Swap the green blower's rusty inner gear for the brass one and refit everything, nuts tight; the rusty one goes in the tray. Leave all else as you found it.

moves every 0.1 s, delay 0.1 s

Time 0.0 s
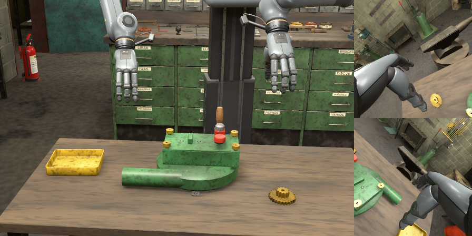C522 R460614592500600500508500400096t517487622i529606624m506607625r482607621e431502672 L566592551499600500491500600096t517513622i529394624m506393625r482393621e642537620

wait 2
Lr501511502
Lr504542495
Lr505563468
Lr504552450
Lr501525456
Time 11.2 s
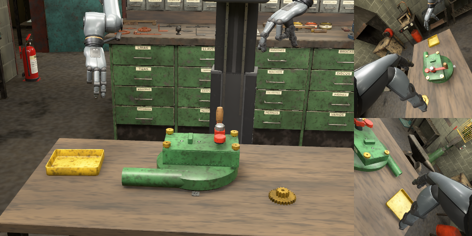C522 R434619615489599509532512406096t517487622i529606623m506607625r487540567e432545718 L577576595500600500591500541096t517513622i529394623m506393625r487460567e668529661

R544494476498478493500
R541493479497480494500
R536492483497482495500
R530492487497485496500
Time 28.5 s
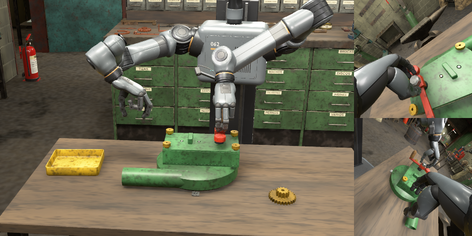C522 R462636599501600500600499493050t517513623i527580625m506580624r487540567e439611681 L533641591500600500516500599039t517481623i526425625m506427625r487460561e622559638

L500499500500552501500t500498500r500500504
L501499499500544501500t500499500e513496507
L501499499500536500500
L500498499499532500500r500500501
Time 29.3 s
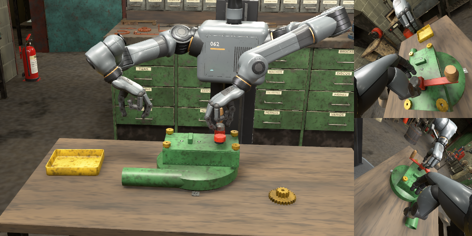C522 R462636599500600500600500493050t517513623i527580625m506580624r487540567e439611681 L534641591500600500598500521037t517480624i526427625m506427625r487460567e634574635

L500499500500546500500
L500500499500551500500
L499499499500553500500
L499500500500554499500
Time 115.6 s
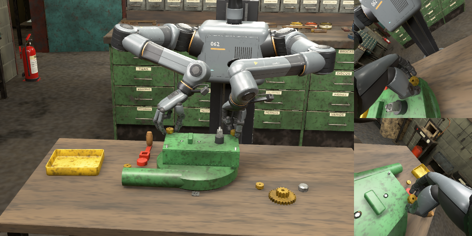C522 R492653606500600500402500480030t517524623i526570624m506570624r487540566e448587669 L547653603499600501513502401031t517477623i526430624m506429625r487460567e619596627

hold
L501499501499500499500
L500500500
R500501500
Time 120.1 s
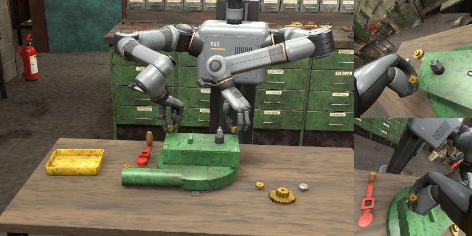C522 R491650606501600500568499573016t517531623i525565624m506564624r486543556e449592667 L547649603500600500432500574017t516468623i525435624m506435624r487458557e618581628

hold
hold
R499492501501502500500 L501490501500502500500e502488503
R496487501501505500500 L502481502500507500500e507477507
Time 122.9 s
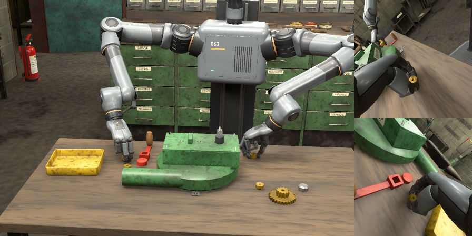C522 R451683613501600501541500409017t516531623i525564624m506564625r486543556e428589709 L568683618501600500596499473017t518469623i525435624m506436624r486457556e658591647

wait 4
R500499500
L500499501
hold
hold
Rt505531487 Lt504469486m500515493
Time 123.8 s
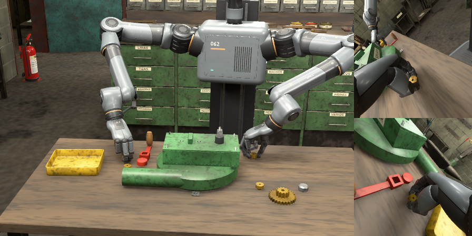C522 R451683613501600501541500409017t516531623i525564624m506564625r486543556e428589710 L568683618501600500596499473017t518469623i525435624m506436624r486457556e658591647

Rt502516495i499491497m500491496 L500499500t502484495i499509497m500508497
R500499500t499500500i500501500m500500501 Lt501500500i500499500m500501500
Rt499499500m500501500 Lt500501500m500499500
Rt500499500i500502500m500502500 L501499500t500501500i500498500m500498500
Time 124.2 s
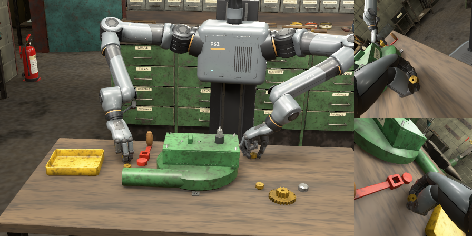C522 R451683613501600501541500409021t516529623i525566625m506565625r486543556e428589710 L568682618501600500596499473021t518471623i525434624m506435625r486457556e658591647

R500499501t500499499i500502500m500502499 Lt500501500i500498500m500498500
R500498501t500498500i500503500m500503500 L500498500t500502500i500497500m500497500
R500494500t500490500i501509500m500509500r500498504 L499491500t500511500i501491500m500491500r500502504
R500489500t500489501i501510500m500510500r500499505 L499481500t499510500i501492500m500492500r500501505
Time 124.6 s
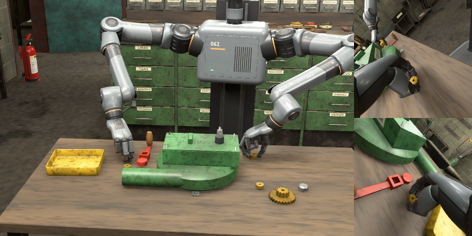C522 R451682613501600501541500409028t516525623i526570625m506570625r486542557e428588710 L568681618501600500596499473029t518475623i526429624m506430625r486458557e658590648

R501484500i501507500r500500506 L497472499t499507500i500496500m500495500r500500506e503486505
R502479499r500499506 L492465497500499500500r500501506e500485503
R504474497500498500500t501498500 L483460493500498500500e495487498
R507471495500496500500r500499504 L475459490501497500500r500501504e488487492
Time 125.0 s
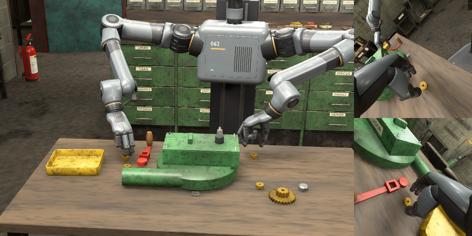C522 R452673612501600501542500409044t516517624i526577625m506577625r487541565e428585712 L565666616500600499597499474040t517482623i526425624m506425625r487459565e658585648

R509468492500494500500 L470460487501497500500
R511468490500493500500r500500501e502491496 L466463486500497500500
R512467489500493500500 L461471484500496500500
R512467490500493500500 L457480482500495500500
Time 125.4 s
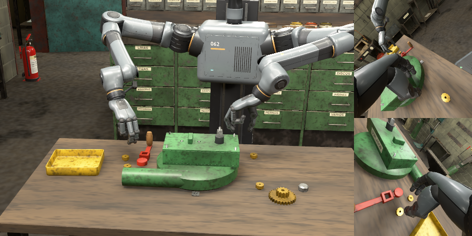C522 R456659608501600500550500414044t517516624i526577625m506577625r487541566e429581711 L550650610501600500598499479040t517482623i526425624m506425625r487459567e649580642

R512467490500493500500 L455484481500495500500
R511469490500493500500 L454486481499495500500e461496481
R510471491501493500500 L453488481499495501500e458495483
R510475493501494500500 L453491480499495501500
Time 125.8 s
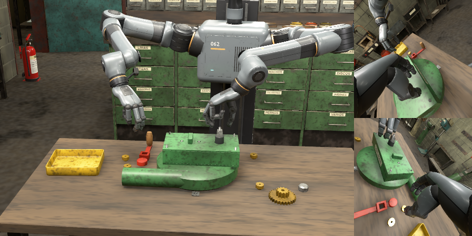C522 R461645604500600500560500420044t517516624i526577625m506577625r487541566e430580708 L529644601501600500599499487040t517482623i526425624m506425625r487459567e632579633

R507481494500496500500 L455495481500495500500
R506486496500497500500 L459498483500496500500
R503492498 L468500486499497501500
L477501490499497501500
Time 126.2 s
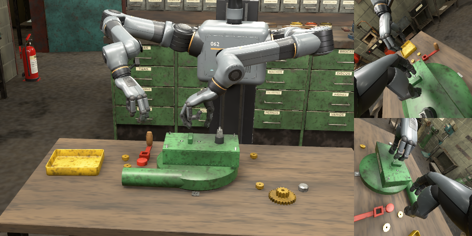C522 R464639602500600501563500422044t517516624i526577625m506577625r487541566e431579706 L512643594501600501600499493040t517482623i526425624m506425625r487459567e615581628

L489501495e488499499
L497500498
hold
hold
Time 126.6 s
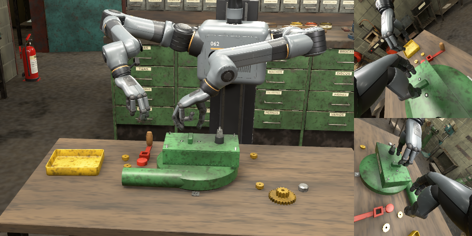C522 R464639602500600501563500422044t517516624i526577625m506577625r487541566e431579706 L509643592501600500600499494040t517482623i526425624m506425625r487459567e611581627

hold
hold
L501508500t500499500m500501500
L501517500499501500500t501491499i500504500m500505499r500500499
L500521500t500498500i500501500m500502500r500501500
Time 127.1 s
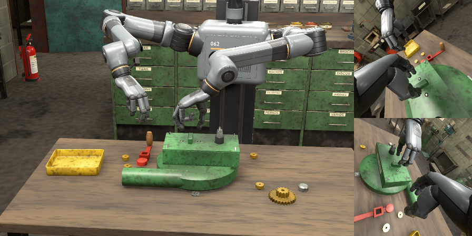C522 R464639602500600501563500422044t517516624i526577625m506577625r487541566e431579706 L509645592501600500600499494039t517481623i526425624m506425625r487459567e612582627

L500519500t500494499i500502500m500503499
L500515500t501482495i499509498m500509497r500500498
L500510500t500498500i500501500m500501500r500499500
L501505500t501489498i500506499m500506499r500499498
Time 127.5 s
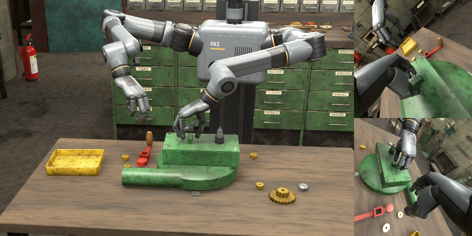C522 R464639602500600501563500422044t517516624i526577625m506577625r487541566e431579706 L509653592501600500600499493020t517468621i525432623m506433623r487460566e611586627

Lt499511503i500496501m500496502r500500501
L500500500t499509502
hold
Lt500498500i500501500m500502500r500500501
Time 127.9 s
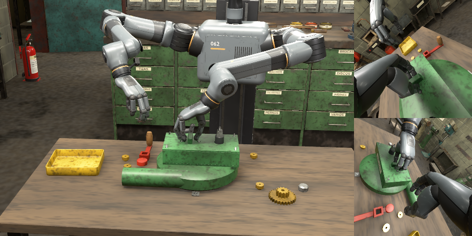C522 R464639602500600501563500422044t517516624i526577625m506577625r487541566e431579706 L509654592501600500600499493030t517476623i526429624m506430624r487460566e611586627

Lt500494500i500504500m500505500
hold
Lt500496500i500503500m500505500
Lt500496500i500504500m500505500
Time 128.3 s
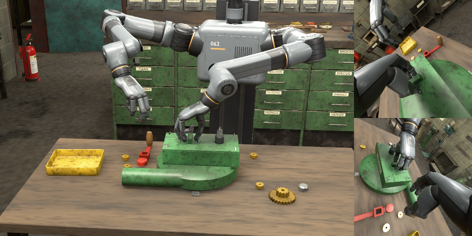C522 R464639602500600501563500422044t517516624i526577625m506577625r487541566e431579706 L509654592501600500600499493022t517472624i525433624m506434624r487460567e611586627

Lt500496500m500505500
Lt500496500i500504500m500505500
Lt500496500i500504500m500499500
Lt500501500i500504500
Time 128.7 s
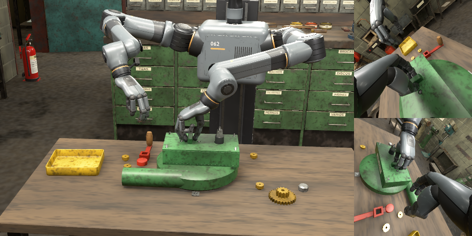C522 R464639602501600501563500422044t517516624i526577625m506577625r487541566e431579706 L509653592501600499600499493014t517468624i525437624m506438625r487460567e611586627

Li500502500
Lt502478492i499509497m500512495r500500499
Lt506458478i498520491m500522489r500500497
Lt510448464i498528486m500528484
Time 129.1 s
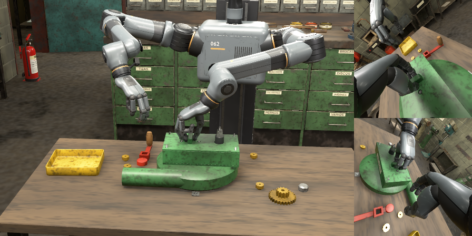C522 R464639602500600501563500422044t517516624i526577625m506577625r487541566e431579706 L509654592501600500600499493010t516466623i525439624m506439624r487460566e611586627

Lr500500497
Lt510450465r500500497
Lr500500497
Lr500500497
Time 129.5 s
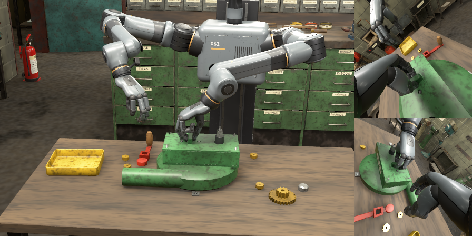C522 R464639602500600501563500422044t517516624i526577625m506577625r487541566e431579706 L509654592500600500600499493009t516464623i525439624m506439624r487459562e611586627

hold
L500497500500500498500r500499497
L499494500500500496500
L498492500499500495500e491489502
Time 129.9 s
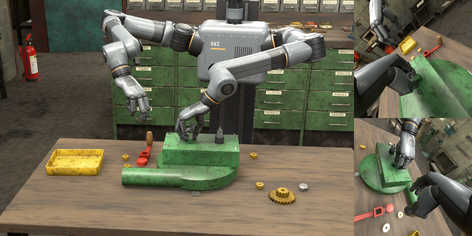C522 R464639602500600501563500422044t517516624i526577625m506577625r487541566e431579706 L509653592503600500600497494009t516465623i525439624m506439624r487459558e610585627

L499490501499500496500r500499498
L500484501500500497500
L500480500
L500477500
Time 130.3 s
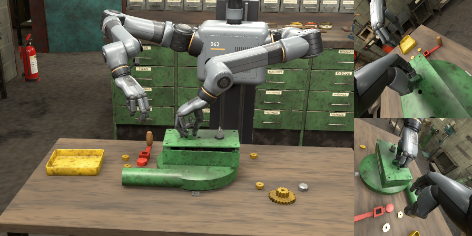C522 R464639602501600501563500422044t517516624i526577625m506577625r487541566e431579706 L509648592507600500600493494009t515465623i525439624m506439624r486458557e608581627

L500475501
L500475501
L501474501e500487503
L507471500e505485504
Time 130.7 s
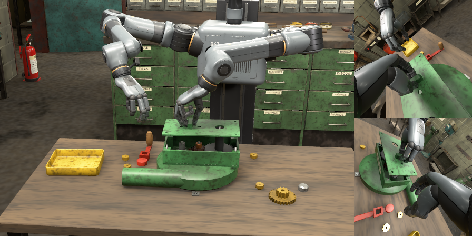C522 R464639602501600501563500422044t517516624i526577625m506577625r487541566e431579706 L509637592507600500600493494009t515465623i525439624m506439624r486458556e609577628

R502500500 L516468500e514485505
R509499499 L531478500e527489506
R518498498 L544491499500499499500e538494507
R528498496 L551500498e543498509
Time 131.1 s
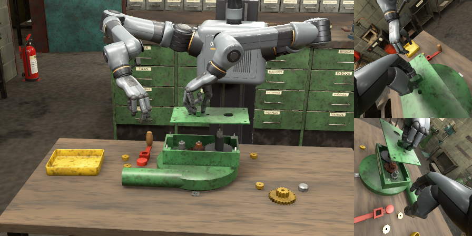C522 R467639602501600501563500422044t517516624i526577625m506577625r487541566e431579705 L521629592507600499600493494009t515465623i525439624m506439624r486458556e620573631

R534499494 L551503499500499499500e542501511
R538500493 L551505499500499499500e540501514
R541499493e505498482 L549504499e537501516
R542498493e506497480 L549505499501499499500e536502518
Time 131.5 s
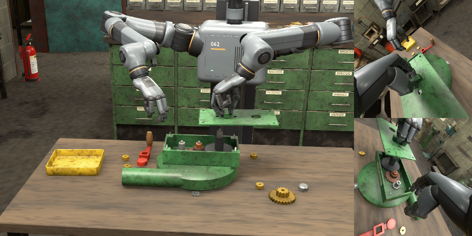C522 R484638599500600501563501422044t517516624i526577625m506577625r487541566e433579698 L544631592507600499600493496009t515465623i525440624m506439624r486458556e638573637

R543498494e507498479 L549507499t512450464r500499500e533503518
R542498493499500500500e508499478 L548511499500499499500e531504519
R542498493e510500476 L547515499500499499500e528505520
R542499493e512501475 L544520499e524506518
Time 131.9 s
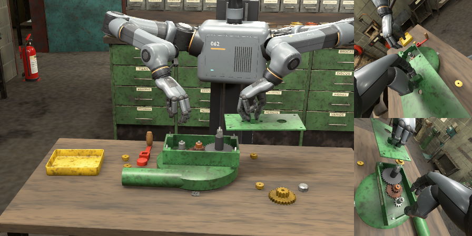C522 R502638596500600501563500422044t517516624i526577625m506577625r487541566e437578688 L565636591507600499600493497009t516465623i525439624m506439624r486457556e652575646

R542499493e513500474 L540526499500499499500e519508515
R542499493e515500474 L528535500e513509509
R542500493e517500474 L516543500e505512500
R538501493 L506544500e499512495
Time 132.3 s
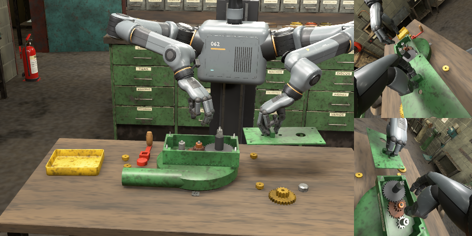C522 R521637593500600501563500422044t517516624i526577625m506577625r487541566e444578676 L578652591508600499600492498009t516465623i525439624m506439624r486457556e658580650

R532502494 L502542500
R524503496 L500537501
R517503498 L500533501
R509502500 L500530501
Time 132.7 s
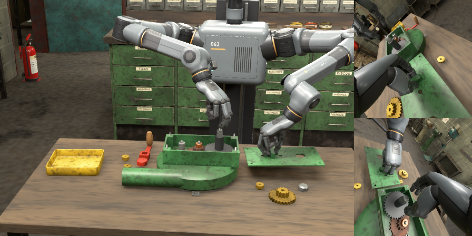C522 R533639591500600501563500422044t517516624i526577625m506577625r487541566e449579669 L579670591508600500600492498009t516465623i525439624m506439624r486457556e657586647

L500528501
L500521500e496508495
L499512500e496503496
L499508501e497503497
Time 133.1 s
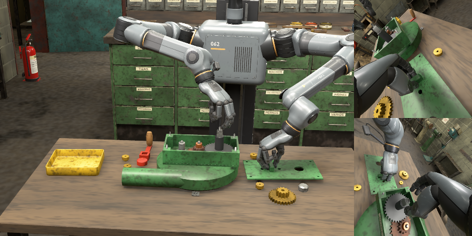C522 R533639591500600501563500422044t517516624i526577625m506577625r487541566e450580669 L578680591508600500600492498009t516465623i525439624m506439624r486457556e655590644

L500505501e498502498
L500502501e499500499
R500499500 L500499500e499500499
Le499500499
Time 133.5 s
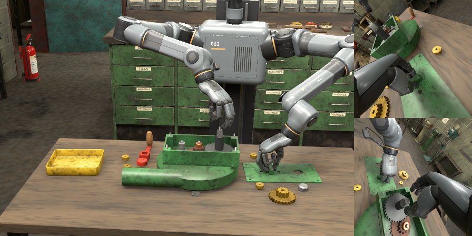C522 R533639591500600500563500422044t517516624i526577625m506577625r487541566e450580669 L578682591508600499600492498009t516465623i525439624m506440624r486457556e655591644

hold
R500501500 L500501500500500500500t509459477i498521491m500521489
R500508501500499500500 Lt503485495i499507498m500508497
R500516501 Lt500501500i500499500m500499500
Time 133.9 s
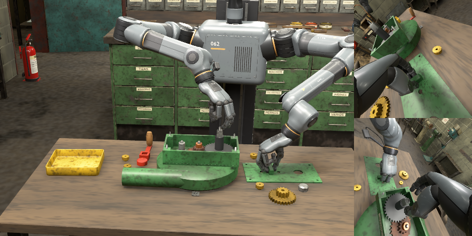C522 R533640591500600500563500423044t517516624i526577625m506577625r487541566e450580669 L578682591507600499600493498010t517466623i525439624m506439624r486457556e655591644

R500521500 Li500499500
R500523500 Lt500501499i500498500m500498500
R500522500 Lt500501499i500498500m500498500
R500520500e501505498 Lt500506500i501494500m500494500r500501502
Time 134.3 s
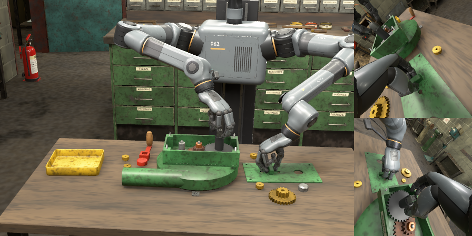C522 R533650591500600501564500423044t517516624i526577625m506577625r487541566e450585667 L578682591507600499600493498015t516469623i525437624m506437624r486457556e655591644

R500515500e501505498 Lt500512500i501487500m500490500r500501505
R500510500e500505499 Lt500509500i501486500m500492500r500501505
R500505500 Lt500504500i501487500m500497500r500501505
Li501491500r500501505
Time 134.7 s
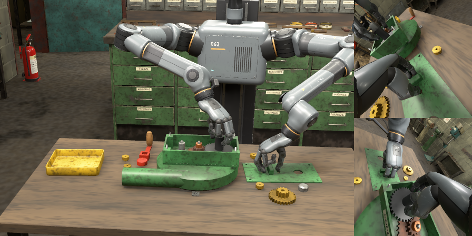C522 R533655591500600500564500423044t517516624i526577625m506577625r487541566e450587667 L578682591507600500600493498035t516478623i526425624m506428624r487458562e655591644

Lr500501504
Li500497501r500501503
Rt500503500i500497500m500497500 L500499500i500499501
Rt500505500i500495500m500495500 L500492500i500500501
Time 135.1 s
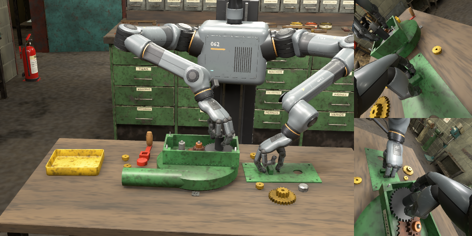C522 R533655591500600500564500423044t517517624i526577625m506577625r487541566e450587667 L578681591507600500600493498037t516478623i527420624m506429624r487460566e655591644

Rm500495500 L500484500500499500500i500502501
Rt500504500i500495500m500495500 L500475498500493500500i499506500
Rt500504500i500495500m500495500 L500470496500486501500i499507500e507480510
Rt500504500i500495500m500495500 L500471492500475501500i499506499e508479512
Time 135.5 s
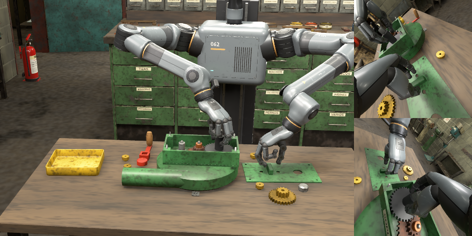C522 R533655591500600500564500423032t517522624i526570625m506570625r487541566e450586667 L578672590507600500599493509034t516478623i526425625m506429624r487460566e657586647

Rt500504500i500495500m500494500 L500474490500466501500i500504500e509481514
Rt500504500i500495500m500494500 L500475489499463502500
Rt500504500i500501500m500499500 L499475489499462503500
Rt500501500i500501500 L498475490499461503500e508501509
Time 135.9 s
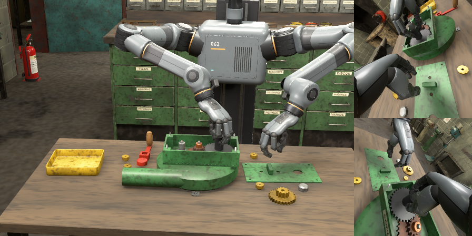C522 R533655591500600500564500423024t517526624i525567625m506566625r487541566e450586667 L579661585504600502581495558032t516478623i526429625m506429624r487460566e660579653

Rt501517495i499490497m500491496r500500499 L499474489498459502500e506505505
Rt504537484i498478493m500479491r500500497 L500475489498461501500
Rt508551468i497470487m500471484 L499479490498468501500
Rt508551468r500500497 L499485493498477501500
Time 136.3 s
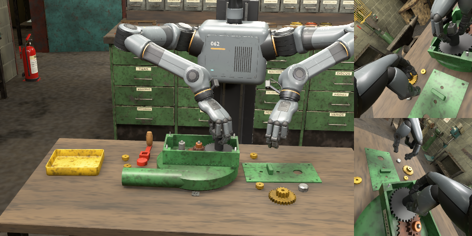C522 R533655591500600500564500423019t517529623i525565624m506565625r487541564e450586667 L578650581501600500538499593032t516478623i526429625m506429624r487460566e661580653

Rt509551468i498470487m500471484r500500497 L499493497
L500498499500497500500
R500500500m500470483r500500497
L500500500
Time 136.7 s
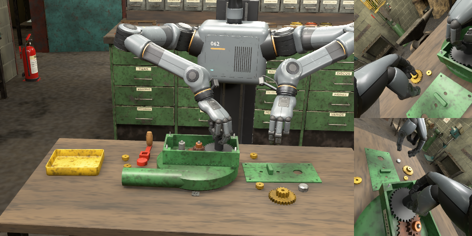C522 R533655591501600500564500423019t516530623i525565625m506565625r487541561e450586667 L578648580501600500528500596032t516478623i526429625m506429624r487460566e660580652

R500497500r500501497
R500489500
R500480500
R500473500i497469486r500501498
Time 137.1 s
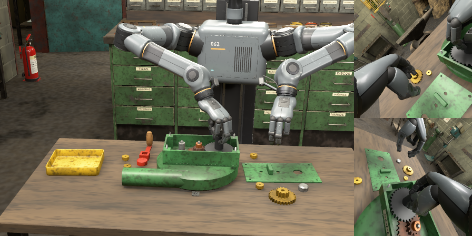C522 R533652591501600501564500423019t516530623i525565625m506565625r487542558e450585667 L578649580501600500528500596032t516478623i526429625m506429624r487460566e660580652

R500470500
R500471500
R500472500
R500470501
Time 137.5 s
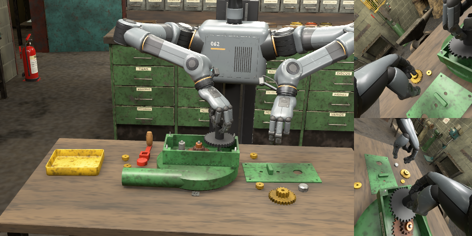C522 R533642591501600501564500423019t516530623i525565625m506565625r486542556e450581668 L578648580501600500528500596032t516478623i526429625m506429624r487460566e660580652

R500470501 L497499502
R501472501 L490497504
R497474500500501500500e501488504 L482495505
R491472499500503500500e499487507 L475493506
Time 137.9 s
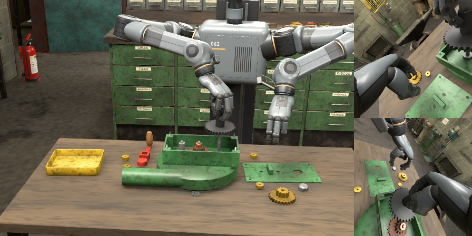C522 R533631591501600500563500423019t516530623i525565625m506564625r486542556e450576670 L574647581501600500528500596032t516478623i526429625m506429624r487460566e658580650

R480476496500506500500e495491510 L469491507
R467490492500510500500e490497513 L464489508e478495482
R456504489500513500500e487502515 L461490509e475495481
R452510489500514500500e487504515 L459490509e473497481
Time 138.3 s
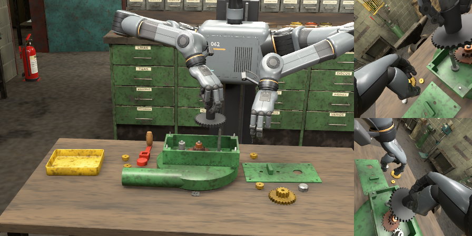C522 R520627587501600501552500415019t516530623i525565625m506564625r486542556e446575675 L559644584501600500528500596032t516478623i526429625m506429624r487460566e649579642

R453510489500514500500e488504514 L460489509e472496483
R454509489500514500500e490504512 L461489509
R455509489499513501500e492504510 L461489509
R454509489499514501500e493505509 L460491510
